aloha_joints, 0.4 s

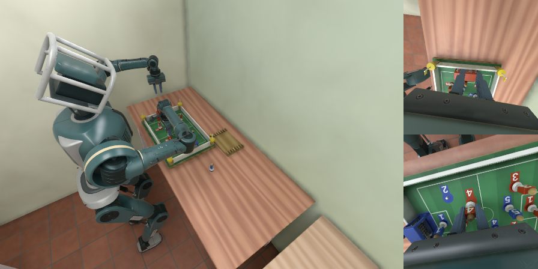R joints 77 -3 -88 85 -103 91 88, 384 103 87, 0 -1 -100, 0 100 -1, 21. L joints 101 68 -96 94 95 -94 108, 459 395 204, 0 -1 -100, 99 -14 0, 25. Torso joints 390. Base. Camera 100 -703 925, 38 58 -72, 84 -54 1
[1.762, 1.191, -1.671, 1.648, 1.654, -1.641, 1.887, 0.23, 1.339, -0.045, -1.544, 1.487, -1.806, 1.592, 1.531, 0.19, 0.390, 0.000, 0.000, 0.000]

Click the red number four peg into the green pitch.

[1.762, 1.192, -1.670, 1.647, 1.654, -1.640, 1.886, 0.23, 1.320, -0.048, -1.562, 1.473, -1.826, 1.568, 1.526, 0.00, 0.390, 0.000, 0.000, 0.000]
